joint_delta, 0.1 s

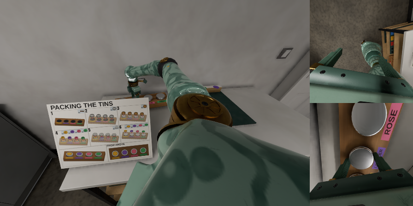R joints 100 70 -120 57 129 -81 132, 443 -628 64, 1 0 -100, -82 57 -1, 70. L joints 163 60 -137 119 158 -109 82, 360 310 329, 0 0 -100, 0 -100 0, 110. Torso joints 369. Base. Head -70 39. Camera 84 -80 537, 27 -73 -63, -94 -34 0

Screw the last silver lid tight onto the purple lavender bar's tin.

R499501500502499502500511 L500499500500500500500500 B500500500 E501500
